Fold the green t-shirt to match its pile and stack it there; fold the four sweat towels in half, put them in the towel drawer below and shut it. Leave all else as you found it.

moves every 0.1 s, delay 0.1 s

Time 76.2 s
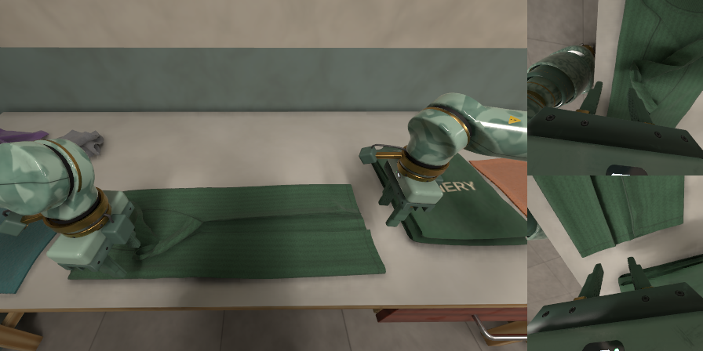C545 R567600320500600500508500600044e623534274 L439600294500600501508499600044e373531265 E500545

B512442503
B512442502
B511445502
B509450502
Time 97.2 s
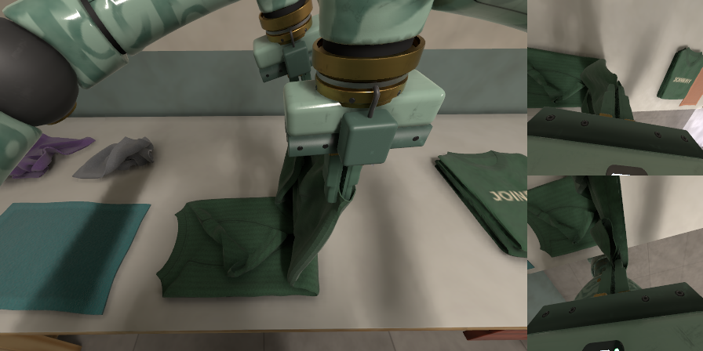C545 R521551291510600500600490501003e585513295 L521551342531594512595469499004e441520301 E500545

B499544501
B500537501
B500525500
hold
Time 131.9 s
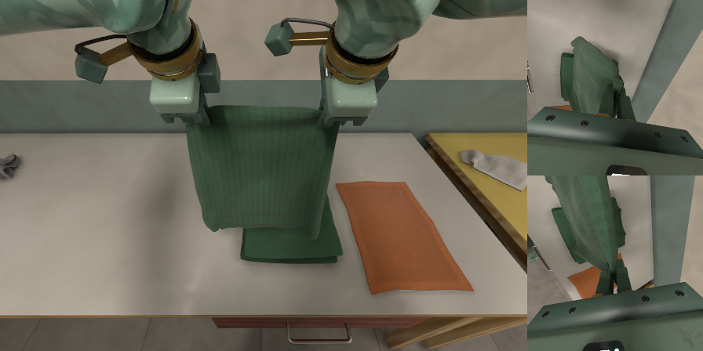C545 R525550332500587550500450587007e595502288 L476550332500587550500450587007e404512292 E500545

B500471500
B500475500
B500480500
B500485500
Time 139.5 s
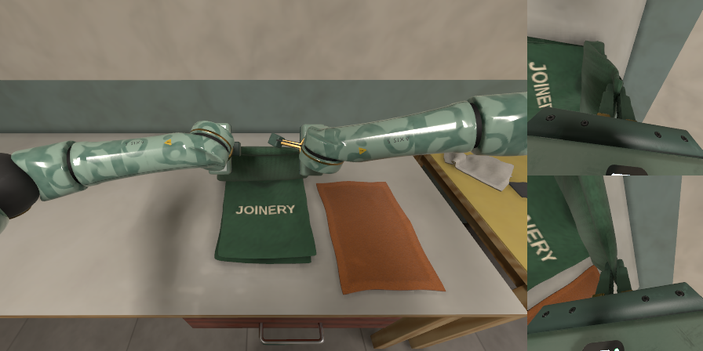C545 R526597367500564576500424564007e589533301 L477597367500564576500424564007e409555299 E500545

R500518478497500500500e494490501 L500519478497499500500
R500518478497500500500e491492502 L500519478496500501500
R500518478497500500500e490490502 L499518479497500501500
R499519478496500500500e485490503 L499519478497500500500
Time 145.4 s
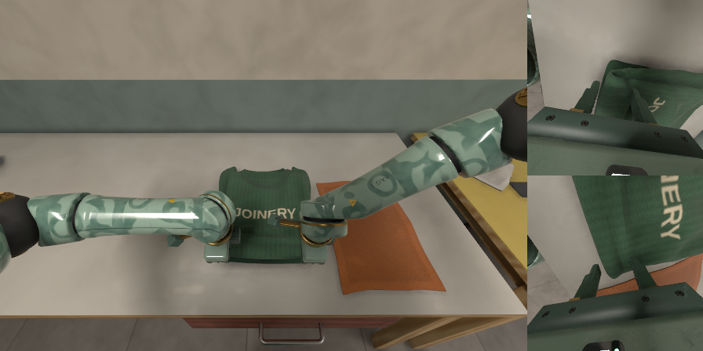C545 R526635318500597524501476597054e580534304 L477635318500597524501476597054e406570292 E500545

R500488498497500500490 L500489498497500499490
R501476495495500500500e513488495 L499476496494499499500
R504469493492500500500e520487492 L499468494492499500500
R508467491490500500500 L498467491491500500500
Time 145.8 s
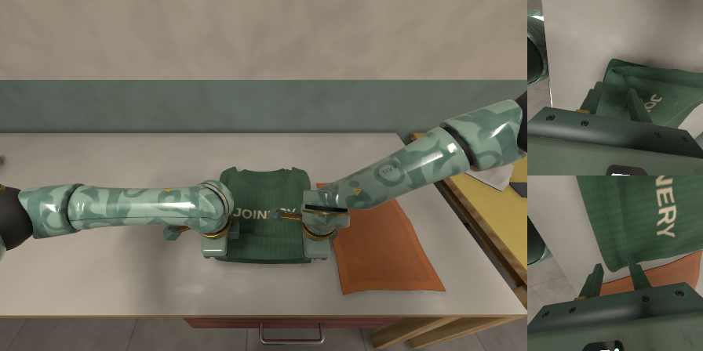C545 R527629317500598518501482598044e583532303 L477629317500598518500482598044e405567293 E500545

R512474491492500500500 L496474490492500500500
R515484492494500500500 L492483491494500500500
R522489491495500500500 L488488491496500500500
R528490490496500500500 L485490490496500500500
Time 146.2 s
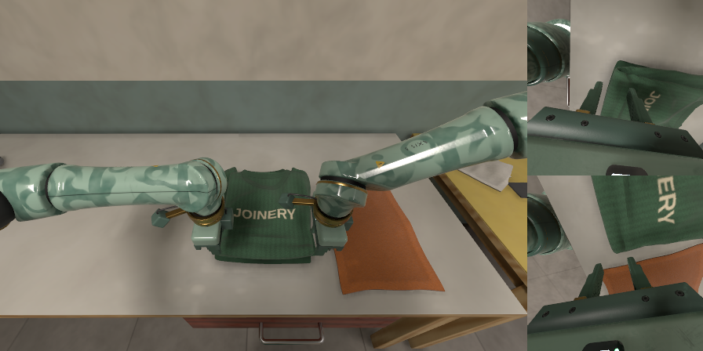C545 R532620314499600507501493600044e591526299 L474620313500600508500492600044e403559295 E500545

R535492489497500500500e536501480 L481492489496500500500
R540494488497500500500e543508474 L476493489497500500500
R546495488497500500500e549515465 L472495488497500500500
R548495488497500499500e545515462 L471496488497500500500
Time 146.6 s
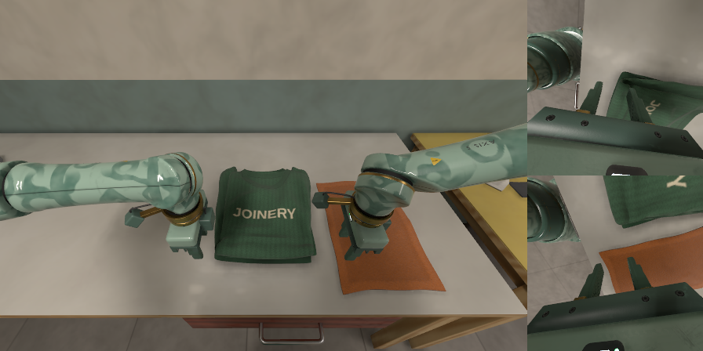C545 R546616309499600503501497600044e607525290 L466616309500600504500496600044e395555290 E500545

R541498489497500499500e533513467 L476497489497500501500
R529500492e522510475 L483499492
R516500497e513506485 L491500497499500500500
R505500499
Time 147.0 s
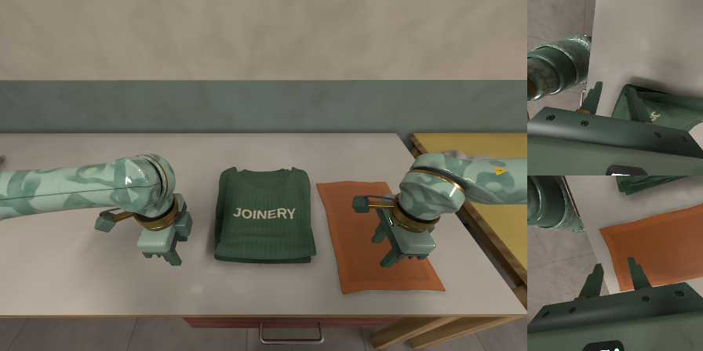C545 R564615305499600500501500600044e623531275 L455615305500600500500500600044e386553284 E500545

hold
hold
hold
R501504500e502508499 L500504500
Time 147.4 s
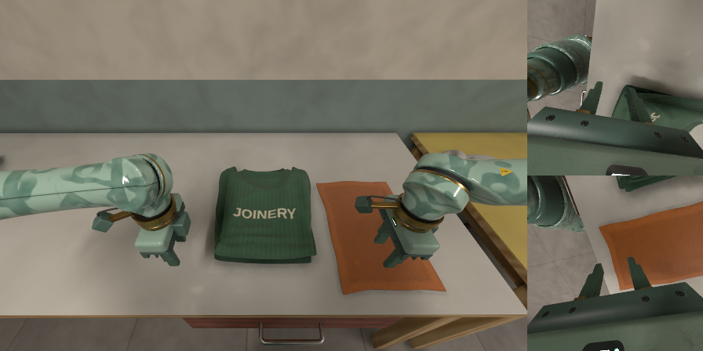C545 R565615305500600500501500600044e624531274 L455615305500600500500500600044e385553283 E500545

R501512500499500500500e504522499 L500512500e500508503
R500519500e505532500 L500519500e499514505
R499524500e505537500 L500524500499500500500e499520505
R500526500e504536501 L500526500e499522505
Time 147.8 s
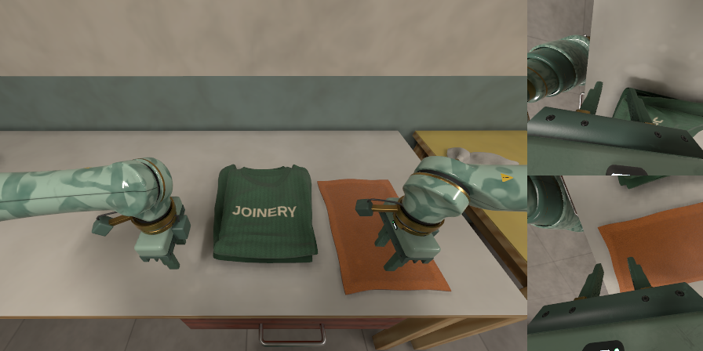C545 R565616303500600499500501600044e625534272 L455616303500600499500501600044e385551282 E500545

R500524500e504533501 L500524500e499521505
R500522499e503531501 L500522499e499521505
R500520500e503528501 L500520500e499519505
R500519500e503527501 L500519500e499518505
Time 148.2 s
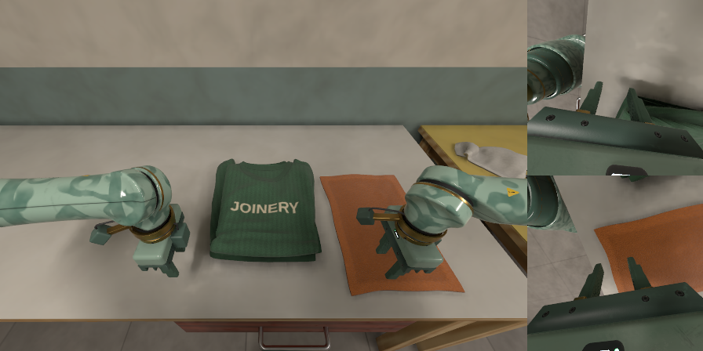C545 R565617300500600499501501600044e627541270 L455617300500600499500501600044e385553281 E500545

R500518499e503527501 L500518499e499518505
R500518499e503528501 L500518499e498518506
R500517499e504530500 L500516499e498517507
R500512500e504527499 L500511499e498513506
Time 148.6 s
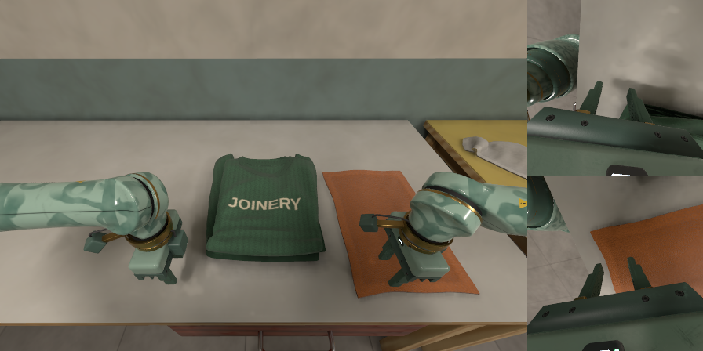C545 R565617296500600499501501600044e628544266 L455617297500600499500501600044e384552280 E500545

Re502516498 L500504500501500500500e499505504
hold
hold
hold
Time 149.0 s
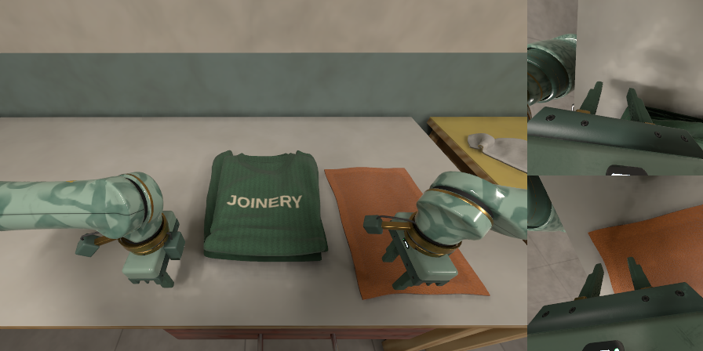C545 R565614294500600499501501600044e629546263 L455614294500600500500500600044e384550279 E500545

hold
R497500510500500500536 L500500510500500500536
R494499522 L500500522
R491499535 L500500535
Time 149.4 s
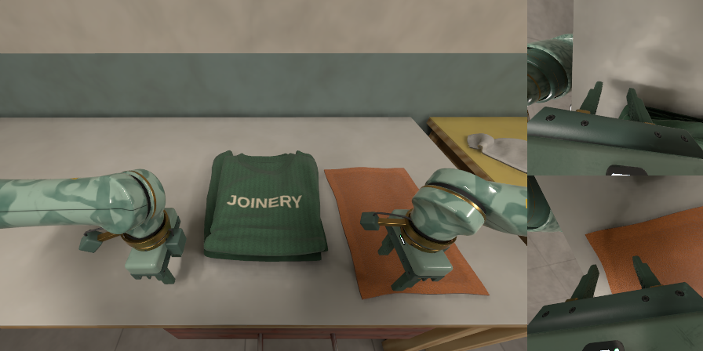C545 R564615297500600499501501600076e628547265 L455615297500600500500500600058e384550280 E500545

R489500543501500500500 L499500543
R488500546 L499499546
R488499546 L500499546
R488499546 L500499546
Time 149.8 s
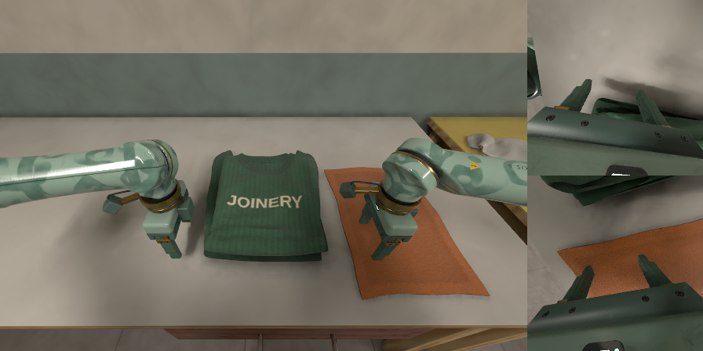C545 R559615316500600499501501600080e620547276 L455615316500600499500501600080e389550284 E500545

R488499546 L500499547
R489499546 L499499547
R489499547 L499500546
R488499547 L500499547502500500500
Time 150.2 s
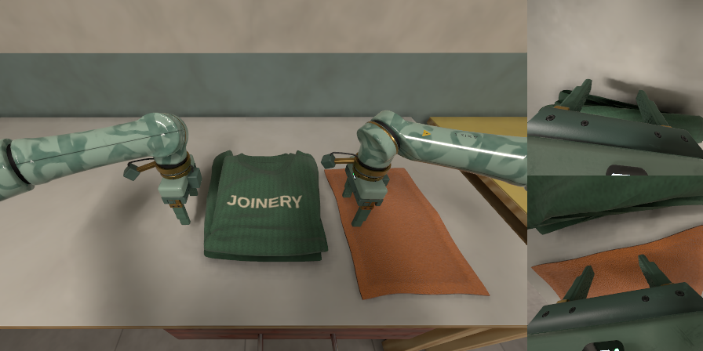C545 R555614333500600499501501600080e609547287 L455615334500600498500502600080e397551290 E500545

R488499547 L500499547
R488500546502499500500 L500499546
R489500544 L499499545
R492499535 L499499536
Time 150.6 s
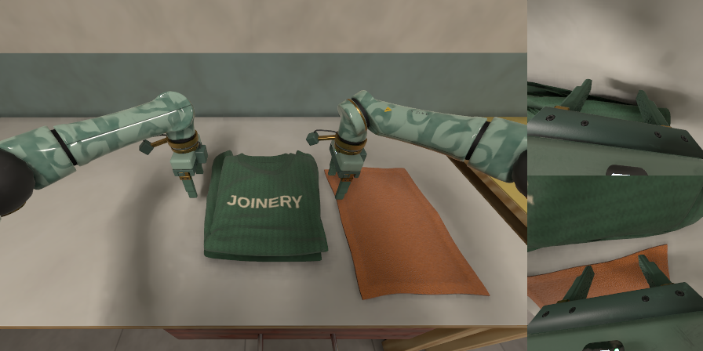C545 R549614356500600499500501600080e593547297 L455614356500600499500501600080e410552297 E500545

R494499525 L500500524
R497499512 L500499512
hold
hold
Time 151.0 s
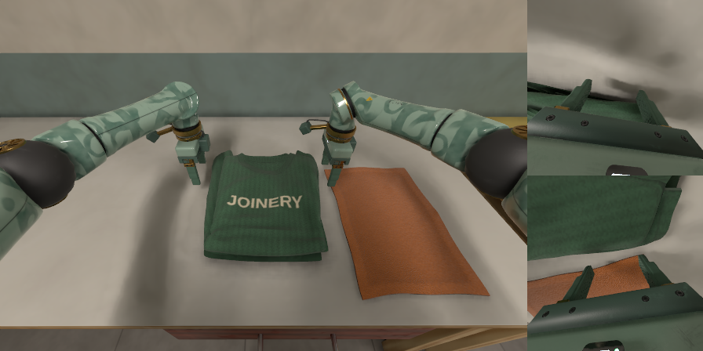C545 R547614365500600500500500600080e580548301 L455614365500600499500501600080e422552301 E500545

hold
R498502500 L502502499
R496503500 L504504499
R493504500 L506505500
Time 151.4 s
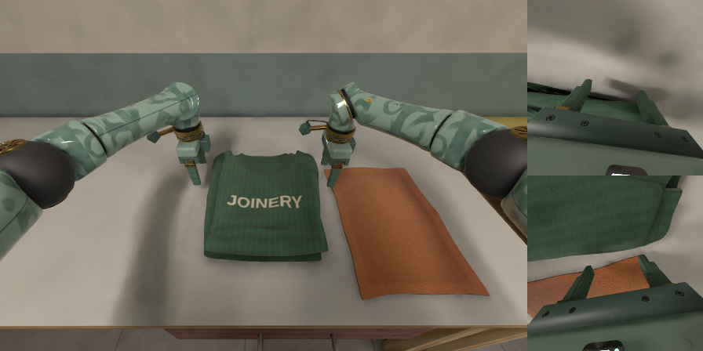C545 R546615365500600500500500600080e579548302 L455615365500600500500500600080e422552301 E500545

R492504500 L507504500
R492503500 L508502499
R491501500 L509500499
R490499499 L511499500
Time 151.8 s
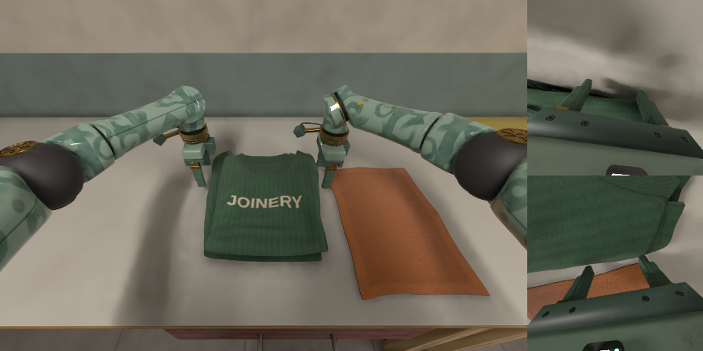C545 R543616365500600500500500600080e577549302 L459617365500600499500501600080e425553301 E500545

R490498499 L511499500
R490498499 L511499500
R490498500 L510498500
R491497500 L509497499
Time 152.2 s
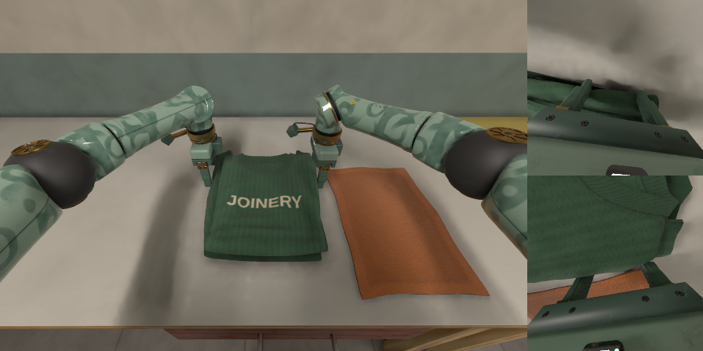C545 R538616365500600500500500600080e574549303 L464617366500600499500501600080e429553302 E500545

R491496499500500500500 L508496499
R489494499 L509494499
R488492499 L511492499
R490493498 L509493499
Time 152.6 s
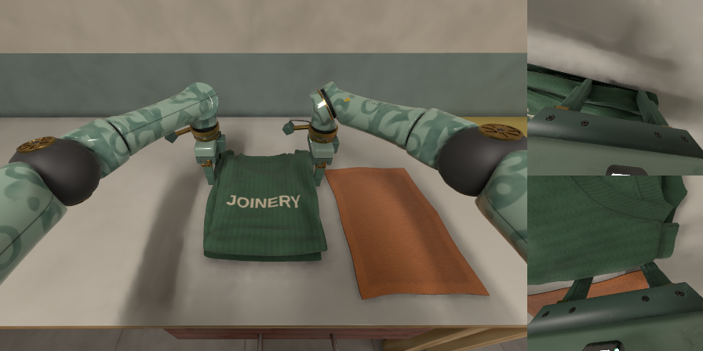C545 R535614366501600500501500600080e571548303 L467614366499600500499500600080e431553302 E500545

R496494499 L503494499
L502496499
hold
hold
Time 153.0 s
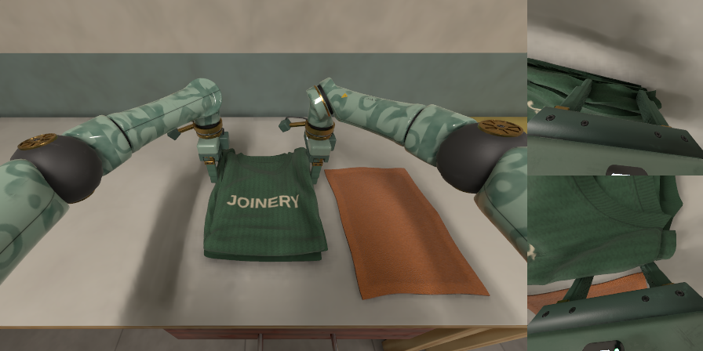C545 R534612365500600500500500600080e570547303 L468613365500600500500500600080e432552303 E500545

hold
R506497498 L493497499
R513494497 L485494498
R519491496 L483491495
R521490495 L484490492
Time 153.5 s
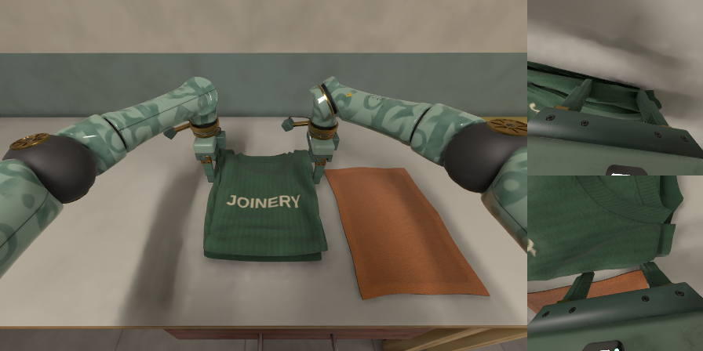C545 R536611365500600500500500600080e573546303 L465612365500600500500500600080e429551302 E500545

R520489492 L489489489
R518489489 L495489486e480491496
R516488486 L497488482
R514488482 L497488480
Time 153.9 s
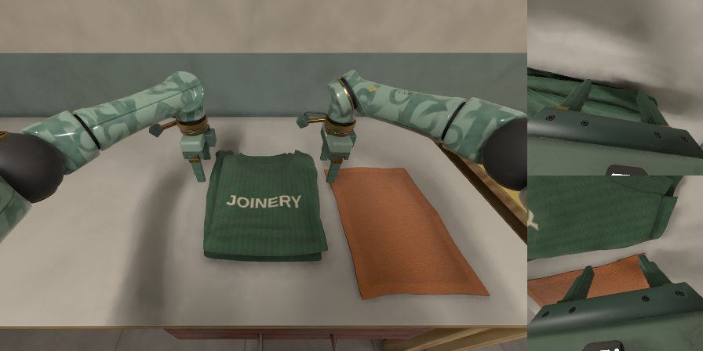C545 R545607362500600501500499600080e584543301 L460607361500600500500500600080e419549301 E500545

R512488478 L497488478
R510487475 L497488477
R508487471 L497487474
R506488470 L496488472
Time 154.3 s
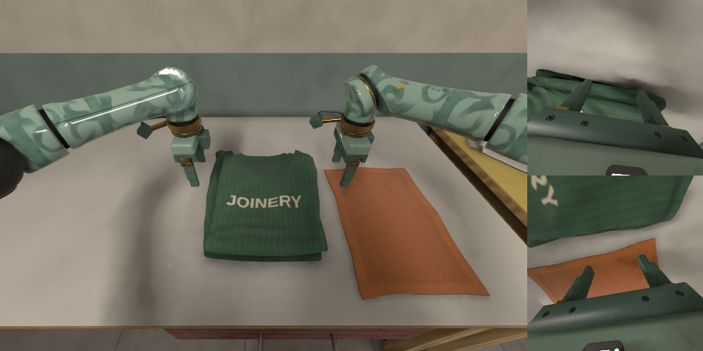C545 R550602354500600501500499600080e595539296 L459603353500600500500500600080e409545298 E500545

R503490475 L497490477
R501493482 L498493484
R500497490 L499497491
hold
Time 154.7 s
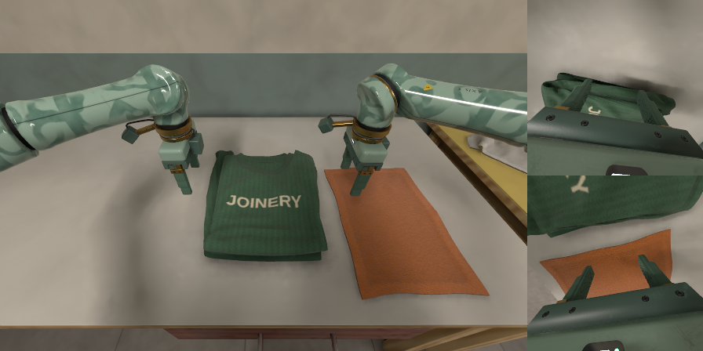C545 R552598342500600501500499600080e604537291 L457598343500600501500499600080e402542294 E500545

hold
R500499500 L500499500
hold
hold
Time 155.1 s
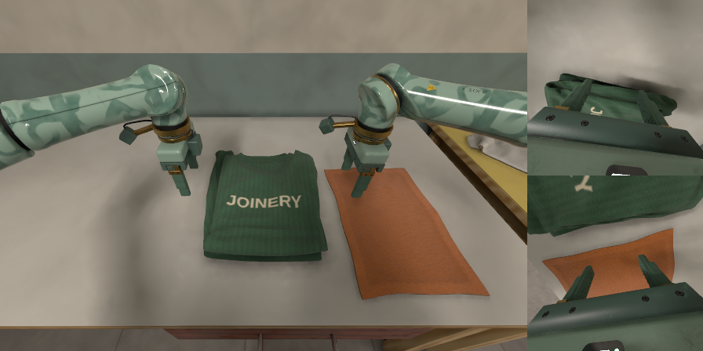C545 R552597341500600500500500600080e604537291 L457598342500600500500500600080e401542294 E500545

B499498500
B498494500
B495487500
B493480500
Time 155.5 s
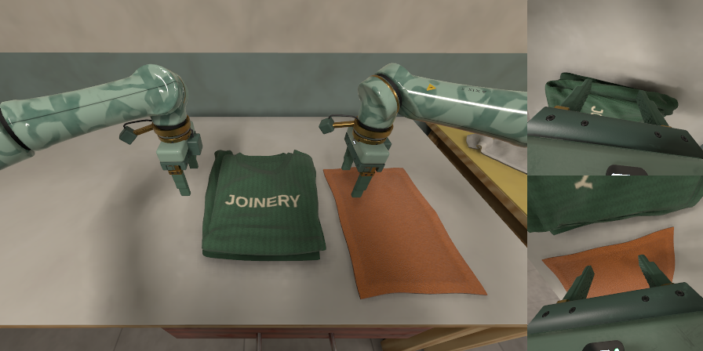C545 R552597341500600500500500600080e604537291 L457598342500600500500500600080e402542294 E500545

B490473500
B488467500
B486461500
B485457500
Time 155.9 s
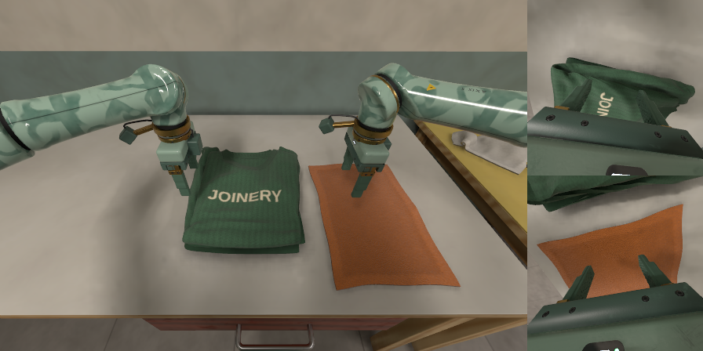C545 R552597341500600500500500600080e602537292 L457598342500600500500500600080e400542295 E500545

B483454500
B482451500
B482449500
B482448499
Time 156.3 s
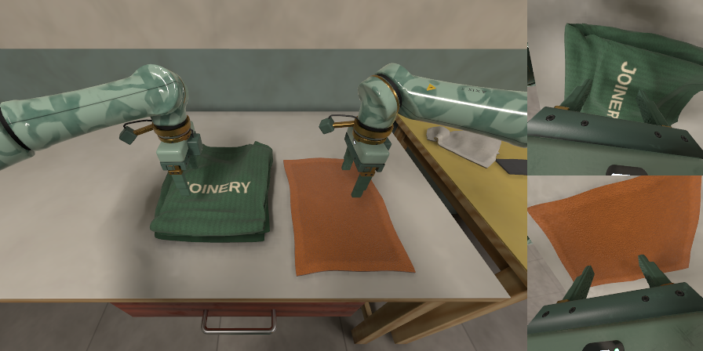C545 R552597342500600500500500600080e601537292 L457598342500600500500500600080e399542295 E500545

B481448499
B481449500
B482451500
B484454500
